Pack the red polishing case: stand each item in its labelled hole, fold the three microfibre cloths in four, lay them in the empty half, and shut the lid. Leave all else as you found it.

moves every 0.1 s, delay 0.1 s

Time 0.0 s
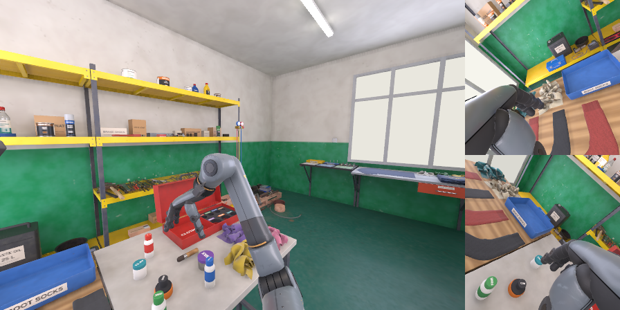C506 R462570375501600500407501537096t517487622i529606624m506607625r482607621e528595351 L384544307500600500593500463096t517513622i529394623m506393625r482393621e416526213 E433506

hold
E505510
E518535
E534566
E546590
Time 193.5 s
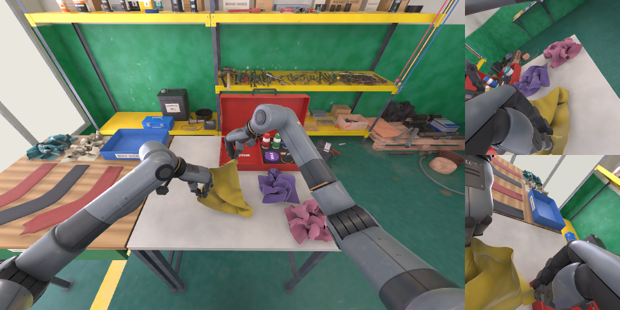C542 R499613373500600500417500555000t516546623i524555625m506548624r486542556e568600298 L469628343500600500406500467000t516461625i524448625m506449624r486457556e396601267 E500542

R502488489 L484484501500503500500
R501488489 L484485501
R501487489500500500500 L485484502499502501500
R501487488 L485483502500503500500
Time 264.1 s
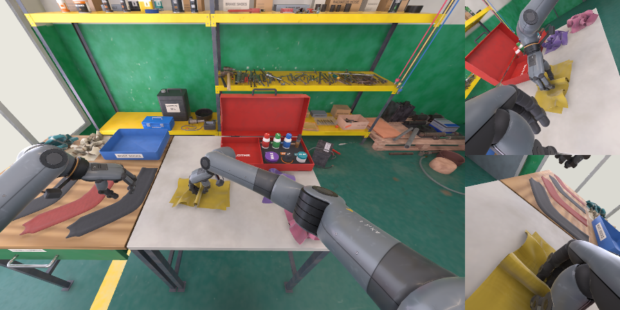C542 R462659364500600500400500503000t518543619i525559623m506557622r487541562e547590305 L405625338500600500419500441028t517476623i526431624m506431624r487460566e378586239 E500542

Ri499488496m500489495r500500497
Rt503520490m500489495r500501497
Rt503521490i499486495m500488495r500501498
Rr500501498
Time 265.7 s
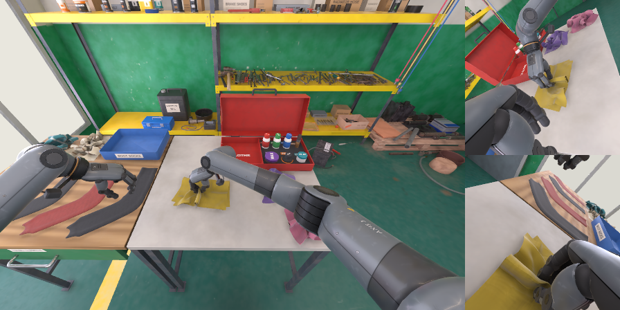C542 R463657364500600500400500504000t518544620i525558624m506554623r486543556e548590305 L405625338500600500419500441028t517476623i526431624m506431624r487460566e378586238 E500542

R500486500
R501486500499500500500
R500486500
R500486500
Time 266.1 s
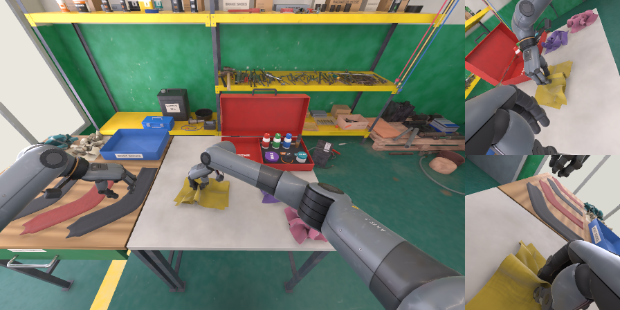C542 R463652365500600500400500503000t518544620i525558624m506553623r486543556e550588306 L405625338500600500419500441028t517476623i526431624m506431624r487460566e378586239 E500542

R500486500
R501487501
R500489500
R500493500
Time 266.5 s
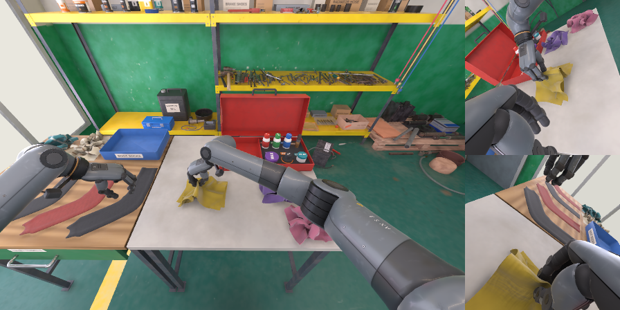C542 R463646365500600500400500504000t518544620i525558624m506553623r486543556e552587307 L405625338500600500419500441028t517476623i526431624m506431624r487460566e378586239 E500542

R500496500
R500498500
hold
hold
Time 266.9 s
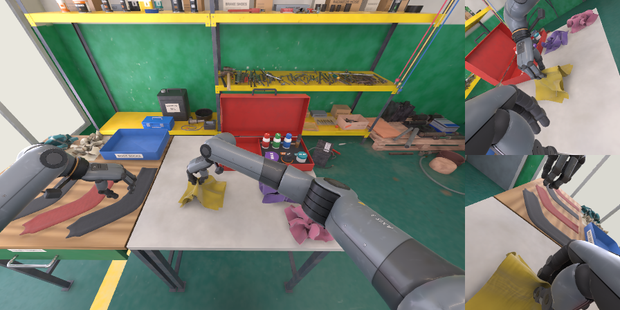C542 R463644365500600499400500503000t518544620i525558624m506553623r486543556e552586307 L405625338500600500419500441028t517476623i526431624m506431624r487460566e378586238 E500542

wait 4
R500497500
R500494500500501500500
R501489500500502500500
R501485499500502500500
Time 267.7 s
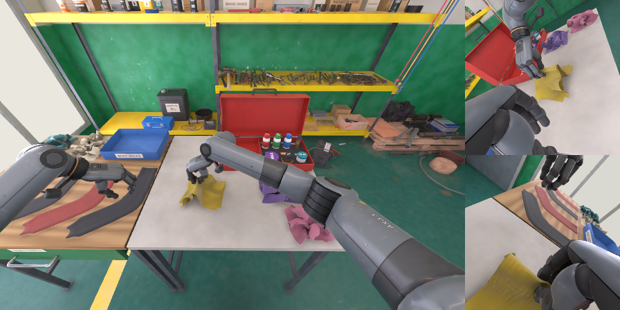C542 R463642365500600500400500505000t518544620i525558624m506553623r486543556e553586308 L405625338500600500419500441028t517476623i526431624m506431624r487460566e379586238 E500542

R500481499500502500500
R500478499500503500500
R501477500500503500500
R501478500500503500500
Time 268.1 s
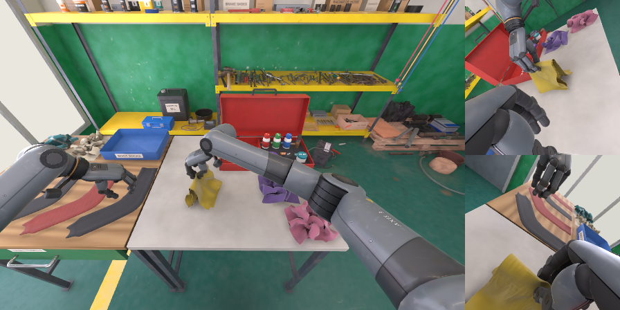C542 R463632365500600500400500509000t518544620i525558624m506553623r486543556e556583309 L405625338500600500419500441028t517476623i526431624m506431624r487460566e378586238 E500542

R501478500500503500500e508490503
R501478499500504500500
R502479499500505500500
R504481500500506500500
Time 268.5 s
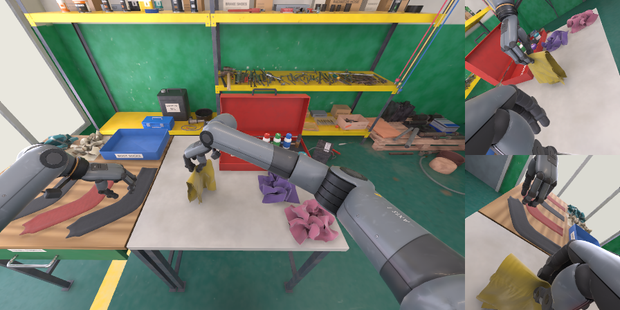C542 R464623364500600500401500515000t518544620i525558624m506553623r486543556e559580310 L405625338500600500419500441028t517476623i526431624m506431624r487460566e378586238 E500542

R506487500500507500500
R508493500500507500500
R508496499500507500500
R508497500500508500500
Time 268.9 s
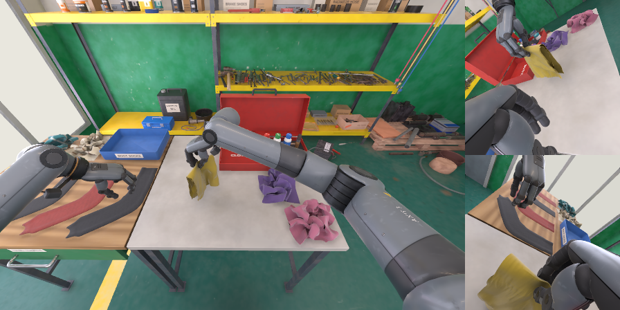C542 R467619364500600500404500528000t518544620i525558624m506553623r486543556e564579310 L405625338500600500419500441028t517476623i526431624m506431624r487460566e378586238 E500542

R507499500500508500500
R508499500500507500500
R508499499500507500500
R508498500500508500500
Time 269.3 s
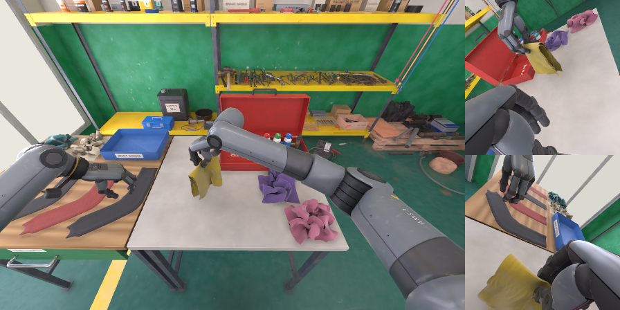C542 R470618365500600500408500539000t518544620i525558624m506553623r486543556e568580309 L405625338500600500419500441028t517476623i526431624m506431624r487460566e378586238 E500542

R508498500500508500500
R508499499500507500500
R508499500500507500500
R508498500500508500500
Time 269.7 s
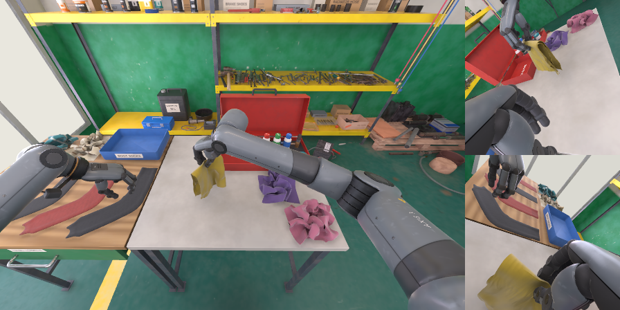C542 R474618365500600500412500548000t518544620i525558624m506553623r486543556e571581308 L405625338500600500419500441028t517476623i526431624m506431624r487460566e378586239 E500542

R508498500500508500500
R508499500500508500500
R508498500500507500500
R508498500500507500500
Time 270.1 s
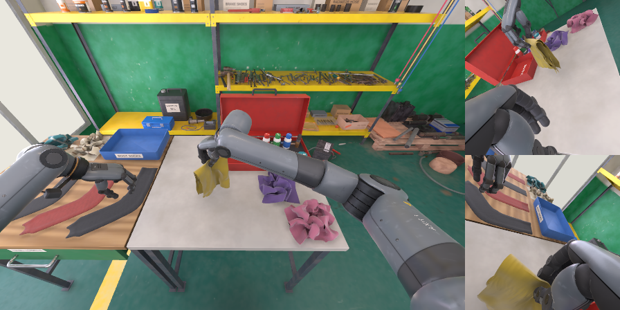C542 R477617365500600500419500558000t518544620i525558624m506553623r486543556e574583306 L405625338500600500419500441028t517476623i526431624m506431624r487460566e378586239 E500542

R508499499500508500500e507499498
R508499499500508500500
R508498500500507500500
R507498500500507500500
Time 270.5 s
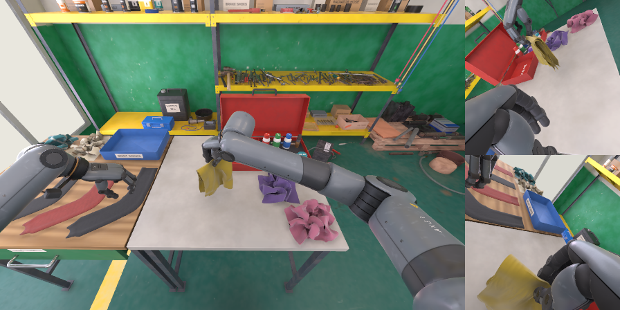C542 R481616365500600500426500567000t518544620i525558624m506553623r486543556e577583305 L405625338500600500419500441028t517476623i526431624m506431624r487460566e378586239 E500542

R508498500500508500500
R508499500500508500500i499483493
R508499500500508500500
R508498500500508500500
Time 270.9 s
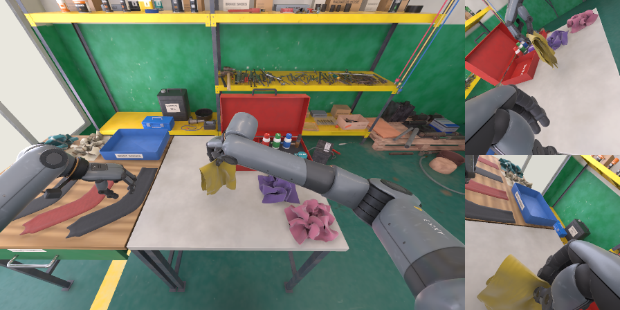C542 R484616365500600500435500576000t518544620i525558624m506553623r486543556e579584304 L405625338500600500419500441028t517476623i526431624m506431624r487460566e378586238 E500542

R508498499500507500500
R508498500500507499500
R508499500500508499500
R508498500500508500500
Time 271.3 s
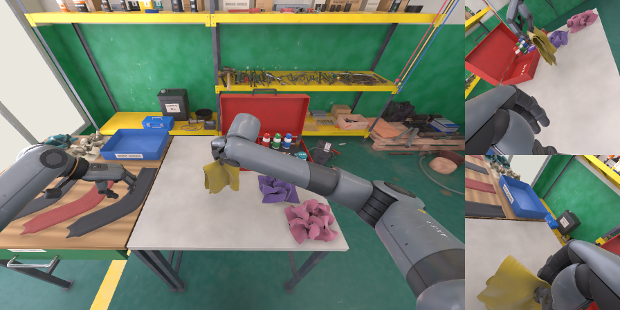C542 R488615365500600500444500583000t518544620i525558624m506553623r486543556e581584303 L405625338500600500419500441028t517476623i526431624m506431624r487460566e378586238 E500542

R508498500500507500500
R508499500500507500500
R508499499500508500500
R507498499500508500500
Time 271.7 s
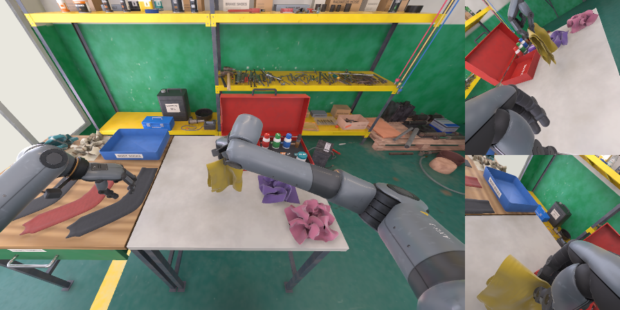C542 R491614365500600500456500590000t518544620i525558624m506553623r486543556e582585302 L405625338500600500419500441028t517476623i526431624m506431624r487460566e378586238 E500542

R507498500500507500500
R508499500500507500500
R508499500499508500500
R508498500500508500500
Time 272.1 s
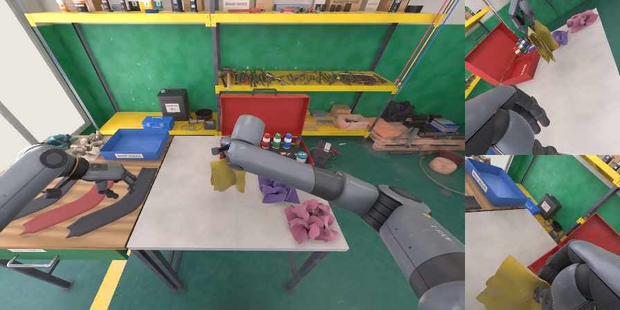C542 R494614365500600500465500594000t518544620i525558624m506553623r486543556e583586302 L405625338500600500419500441028t517476623i526431624m506431624r487460566e378586238 E500542

R508498499500508500500
R508499499500508500500
R508499500500507499500
R508498500500507499500
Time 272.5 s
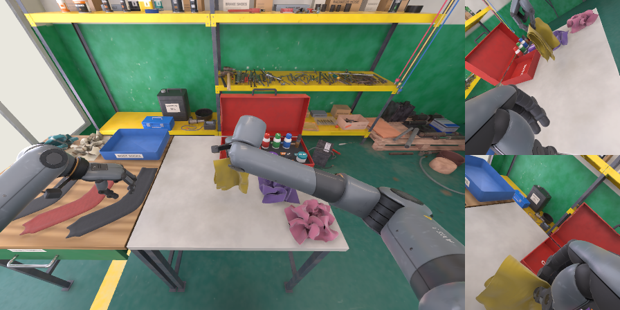C542 R498613365500600500476500597000t518544620i525558624m506553623r486543556e584587301 L405625338500600500419500441028t517476623i526431624m506431624r487460566e378586239 E500542

R508498500500508500500e503497500
R508498500500508500500
R508498500500507500500
R507498500500507500500
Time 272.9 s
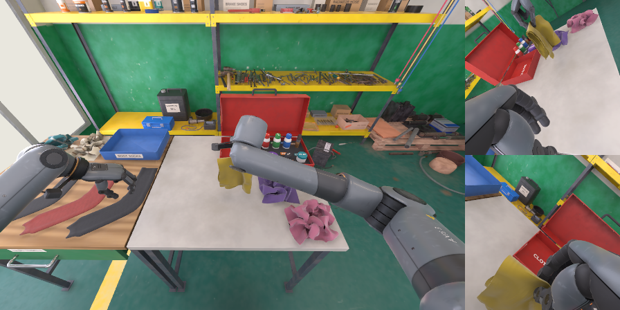C542 R502613365500600500489500599000t518544620i525558624m506553623r486543556e585586301 L405625338500600500419500441028t517476623i526431624m506431624r487460566e378586238 E500542

R506499500500507500500
R506499500500506500500
R504499500500504500500
R503499500500503500500
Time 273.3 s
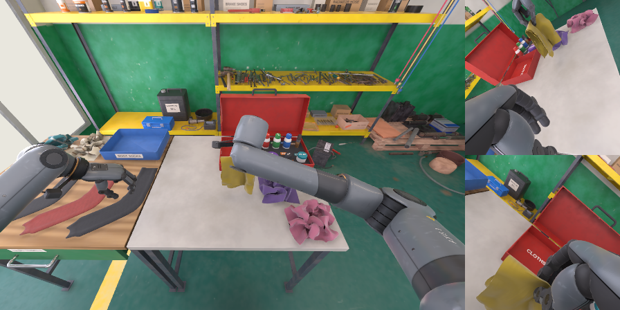C542 R504612365500600500497500600000t518544620i525558624m506553623r486543556e585586301 L405625338500600500419500441028t517476623i526431624m506431624r487460566e378586238 E500542

hold
Rm500486492
hold
hold
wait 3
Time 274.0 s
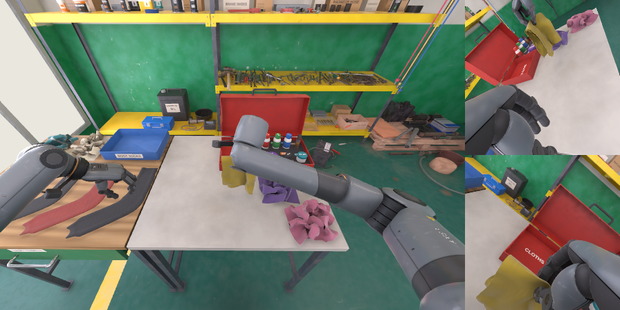C542 R504612366500600500498500600000t518544620i525558624m506553623r486543556e585587301 L405625338500600500419500441028t517476623i526431624m506431624r487460566e378586238 E500542

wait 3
R501502499
R501505499
R502509499
R503513499
R504517498
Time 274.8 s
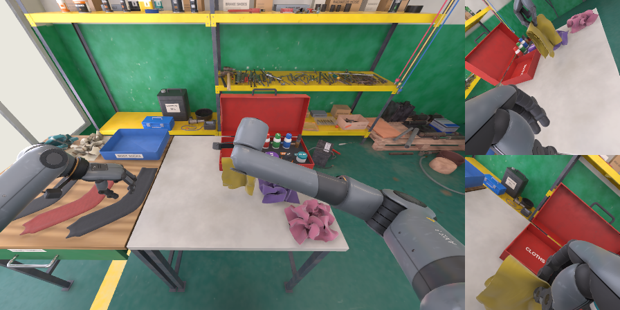C542 R505615365500600500498500600000t518544620i525558624m506553623r486543556e585588299 L405625338500600500419500441028t517476623i526431624m506431624r487460566e378586238 E500542

R503519498
R503518498
R503515499500499500500
R502510499
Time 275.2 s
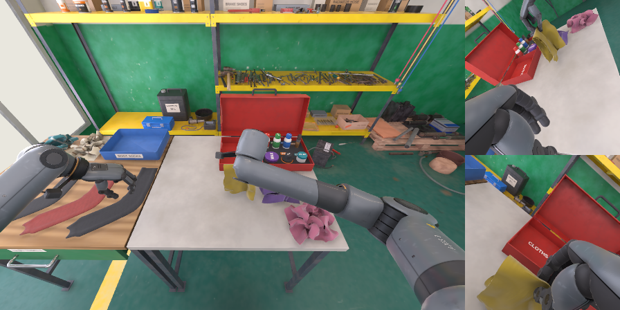C542 R506623364500600500498500600000t518544620i525558624m506553623r486543556e587591297 L405625338500600500419500441028t517476623i526431624m506431624r487460566e378586238 E500542

R502506499
R501503499
hold
hold
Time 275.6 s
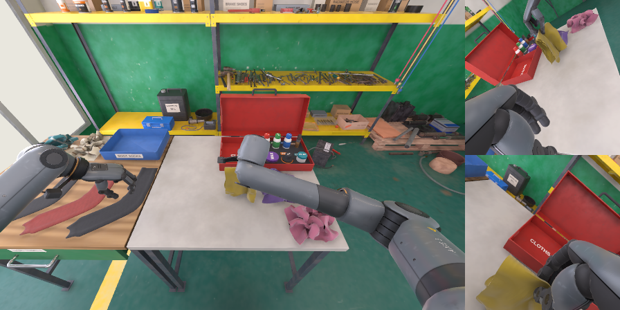C542 R507625364500600500497500600000t518544620i525558624m506553623r486543556e587592296 L405625338500600500419500441028t517476623i526431624m506431624r487460566e378586238 E500542

hold
B503500500
B512500500
B527500500
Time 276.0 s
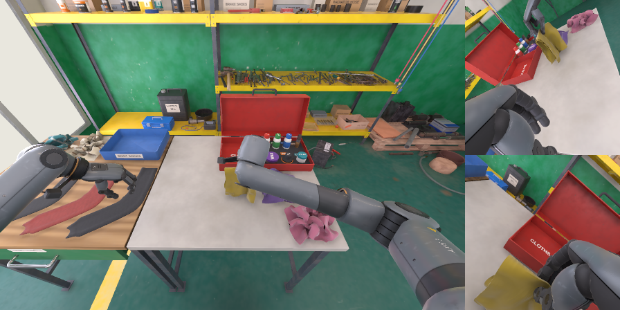C542 R507625364500600500497500600000t518544620i525558624m506553623r486543556e587592298 L405624338500600500419500441028t517476623i526431624m506431624r487460566e378586240 E500542

R500502504 B541500500
B550500500
B553500500
R500500501499500500500 B551500500
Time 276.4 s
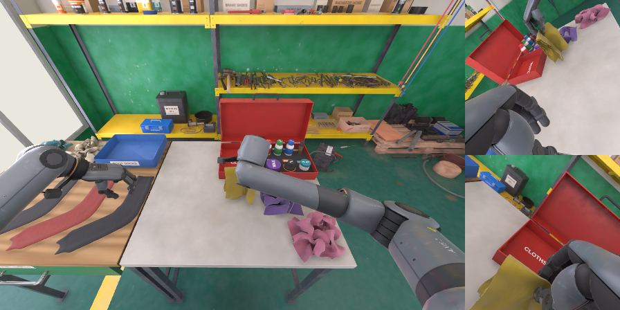C542 R507626364500600500497500600000t518544620i525558624m506553623r486543556e587592299 L405625338500600500419500441028t517476623i526431624m506431624r487460566e378586241 E500542

B543500501
B531500501
B515500500
hold
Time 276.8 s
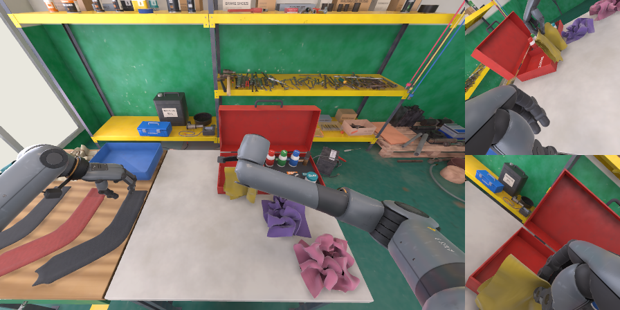C543 R507626364500600499497501600000t518544620i525558624m506553623r486543556e587592295 L405625338500600499419500441028t517476623i526431624m506431624r487460566e378586237 E500542

R500497495
hold
hold
hold
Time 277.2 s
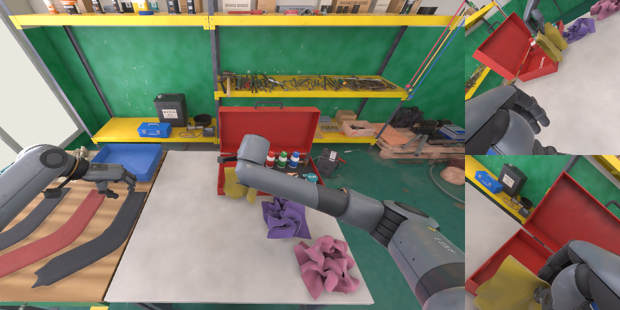C542 R507625365500600500497500600000t518544620i525558624m506553623r486543556e587592297 L405624338500600500419500441028t517476623i526431624m506431624r487460566e378586239 E500542

hold
hold
hold
hold
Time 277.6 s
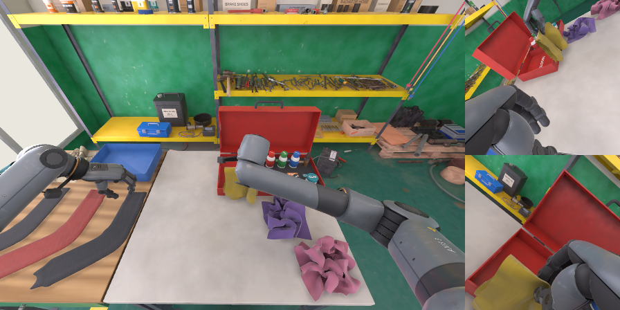C542 R507625364500600499497501600000t518544620i525558624m506553623r486543556e587592296 L405625338500600500419500441028t517476623i526431624m506431624r487460566e378586239 E500542

hold
hold
hold
hold
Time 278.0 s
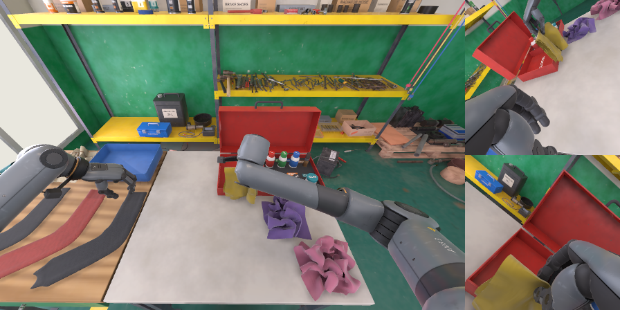C542 R507625364500600499497501600000t518544620i525558624m506553623r486543556e587592296 L405625338500600500419500441028t517476623i526431624m506431624r487460566e378586238 E500542

R500500501
R500501504
R500503507
R501504509
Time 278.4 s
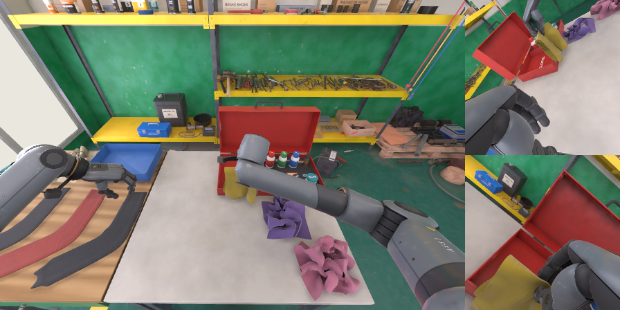C542 R507626366500600499497501600000t518544620i525558624m506553623r486543556e586592297 L405625338500600500419500441028t517476623i526431624m506431624r487460566e378586238 E500542

R501505511
R501506514
R500506514
R500506514
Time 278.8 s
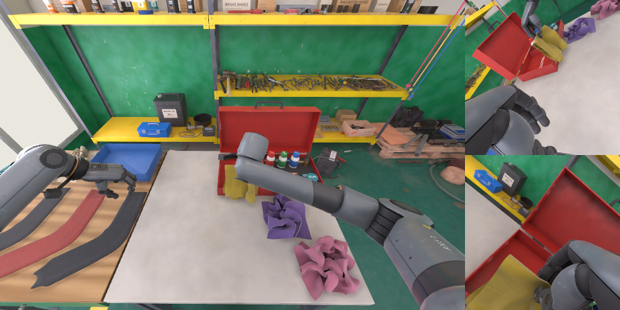C542 R507628371500600499497501600000t518544620i525558624m506553623r486543556e584591298 L405625338500600500419500441028t517476623i526431624m506431624r487460566e378586239 E500542

R501506514
R501507513
R501508513500501500500
R500509513499501500500
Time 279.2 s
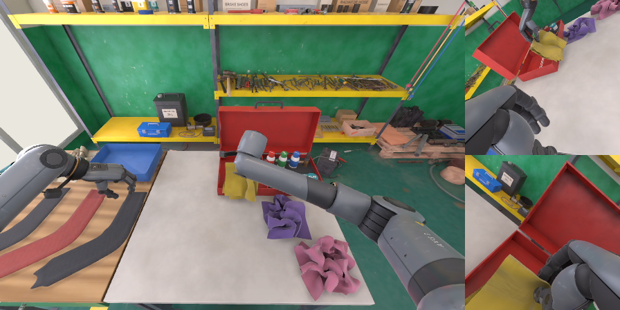C542 R507631377500600499497501600000t518544620i525558624m506553623r486543556e581591299 L405625338500600500419500441028t517476623i526431624m506431624r487460566e378586238 E500542

R500509512498500500500
R501510511
R500510511499500500500
R500510511498500500500
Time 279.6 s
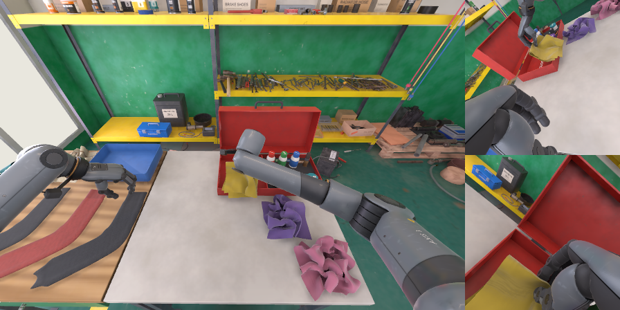C542 R507636382500600497497503600000t518544620i525558624m506553623r486543556e577591301 L405625338500600500419500441028t517476623i526431624m506431624r487460566e378586238 E500542

R500510511497500501500
R500511511
R501511511498500500500
R500511511497500500500
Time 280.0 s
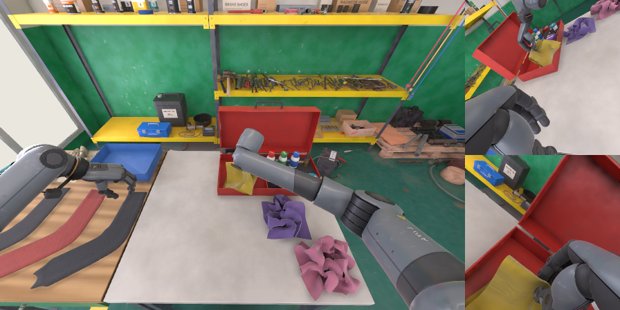C542 R507641388500600492497508600000t518544620i525558624m506553623r486543556e573591303 L405625338500600500419500441028t517476623i526431624m506431624r487460566e378586238 E500542

R500510511497500500500
R500510510498500500500
R500509510498500500500
R501508508498501500500
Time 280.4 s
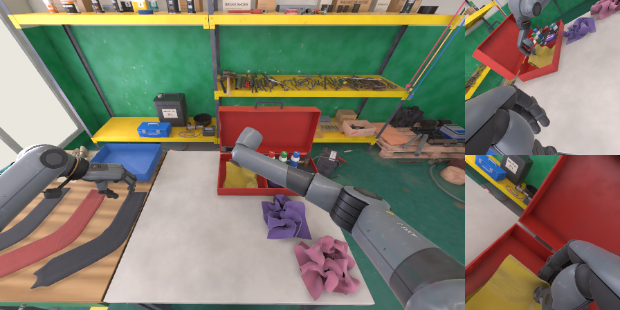C542 R506646392500599488497512599000t518544620i524558624m506553623r486543556e567590305 L405625338500600500419500441028t517476623i526431624m506431624r487460566e378586238 E500542

R500505506
R500504504500500500500
hold
hold
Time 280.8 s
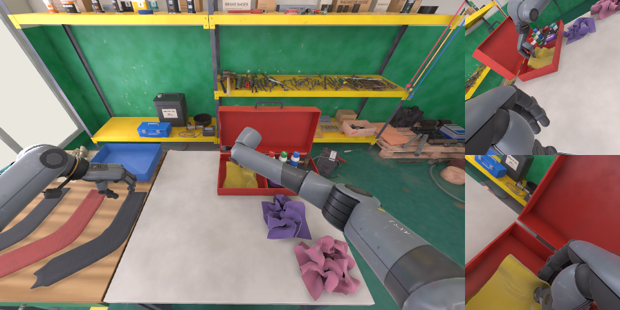C542 R506648394500599486497514599000t518544620i524558624m506553623r486543556e564589305 L405625338500600500419500441028t517476623i526431624m506431624r487460566e378586238 E500542

hold
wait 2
R500501501
R500502502
R501503504
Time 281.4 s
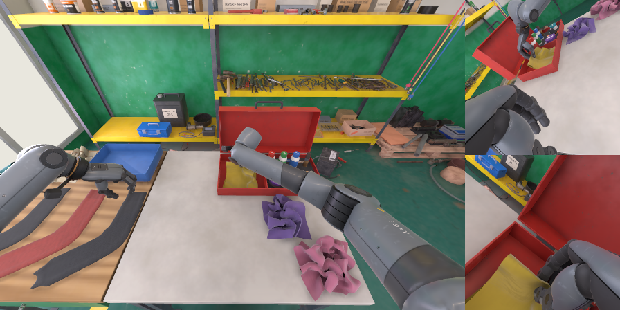C542 R506648395500599487498513599000t518544620i524558624m506553623r486543556e563589305 L405625338500600500419500441028t517476623i526431624m506431624r487460566e378586239 E500542

R501504506
R502506508501500500500
R501507509
R501508508502500500500
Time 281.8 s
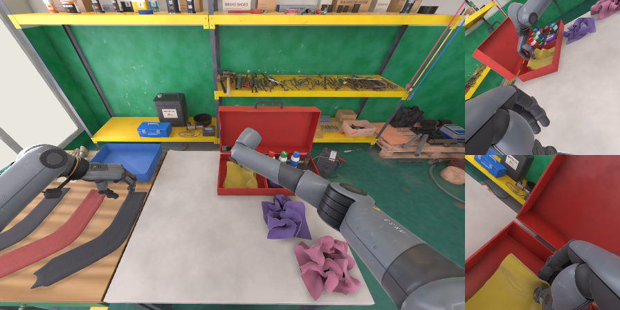C542 R507651398500599487497513599000t518544620i524558624m506553623r486543556e560589306 L405625338500600500419500441028t517476623i526431624m506431624r487460566e378586238 E500542

R501508508502500500500
R501508507502500500500
R500506506502500500500
R500505504
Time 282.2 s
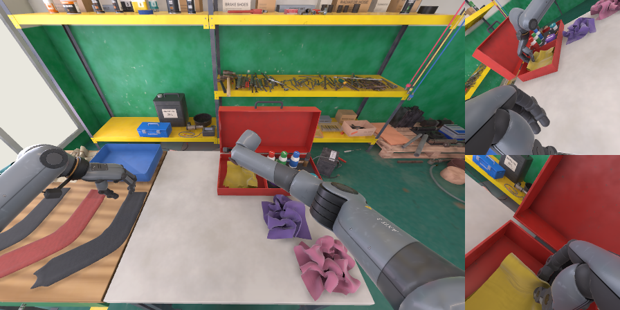C542 R507654402500599490497510599000t518544620i524558624m506553623r486543556e556589306 L405625338500600500419500441028t517476623i526431624m506431624r487460566e378586238 E500542

R500503503501500500500
hold
hold
hold
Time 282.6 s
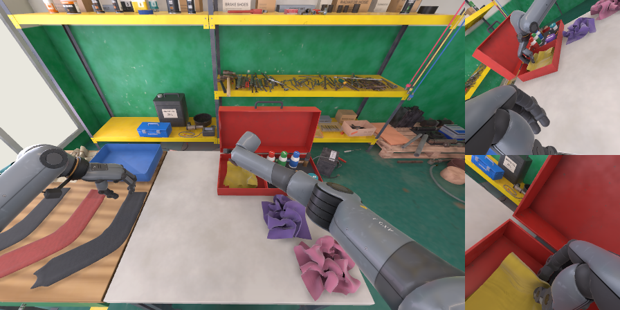C542 R507655402500600491497509600000t518543621i524558624m506553623r486543556e555589306 L405625338500600500419500441028t517476623i526431624m506431624r487460566e378586238 E500542

Rt503524488i499484494m500487493
Rt501513495i499491497m500495497r500499503
Rt499494501i500503500m500508500r500498508
Rt499483502i501510500m500514501r500499507
Rt499480502i501510500m500515501r500499506
Rt499486502m500509501r500499504
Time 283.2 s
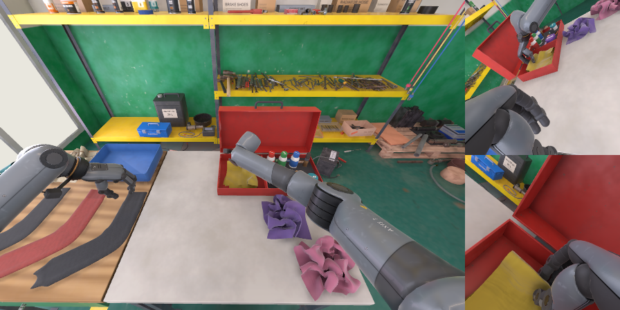C542 R507655402500600491497509600013t517534622i525564624m506563624r487541563e555589306 L405625338500600500419500441028t517476623i526431624m506431624r487460566e378586238 E500542

Rt499495501m500503500
hold
Rt500501500m500499500
Ri500499500
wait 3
